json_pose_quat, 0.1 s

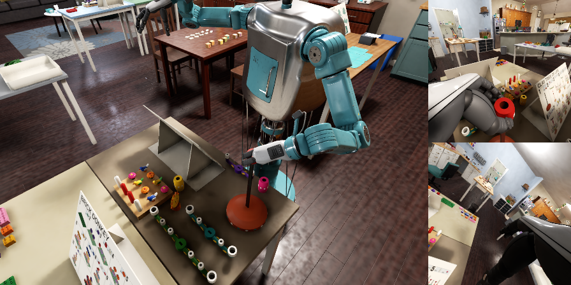R 499 -250 1325, 26 0 -97, 97 0 26, 96, tips 15 -12 123, 21 106 124, 4 106 125. L 379 360 1084, -1 -64 -76, -100 2 0, 36, tips 15 -21 124, 21 -72 125, 4 -71 125. Base. Camera 704 797 1628, -29 -68 -67, -90 42 -3
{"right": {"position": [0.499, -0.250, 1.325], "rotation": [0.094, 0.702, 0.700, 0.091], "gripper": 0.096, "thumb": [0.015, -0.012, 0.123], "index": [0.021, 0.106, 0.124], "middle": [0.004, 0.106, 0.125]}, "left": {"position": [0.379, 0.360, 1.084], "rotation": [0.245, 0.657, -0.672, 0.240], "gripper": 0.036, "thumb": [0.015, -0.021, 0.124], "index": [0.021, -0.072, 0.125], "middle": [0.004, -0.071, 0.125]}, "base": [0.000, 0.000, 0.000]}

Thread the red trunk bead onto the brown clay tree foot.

{"left": {"position": [0.379, 0.360, 1.081], "rotation": [0.241, 0.658, -0.673, 0.236], "gripper": 0.021, "thumb": [0.017, -0.039, 0.120], "index": [0.020, -0.060, 0.122], "middle": [0.004, -0.064, 0.123]}}
